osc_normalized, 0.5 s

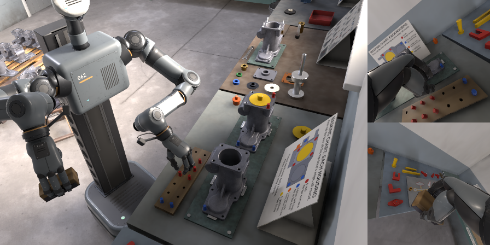R 519 -360 379, 0 -1 -100, 94 -34 0, 42, tips 16 15 124, 26 73 125, 6 73 124, -15 73 121. L 572 11 140, 11 -7 -99, -95 -31 -8, 20, tips 16 -29 123, 25 -66 124, 6 -65 124, -13 -40 67. Base. Camera 1148 -450 1040, -56 48 -67, 70 71 -7

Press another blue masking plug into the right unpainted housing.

[0.000, 0.000, 0.000, 0.000, 0.000, 0.000, 0.44, -0.006, -0.005, 0.005, -0.003, 0.000, -0.006, 0.000, 0.000, 0.000, 0.000, 0.000, 0.000, 0.146, -0.515, -0.342, 0.000, -0.007, 0.017, 0.58, 0.000, 0.000, 0.000, 0.000, 0.000, 0.000, 0.000, 0.000, 0.000, 0.000, 0.000, 0.000, 0.000, 0.000, 0.000]
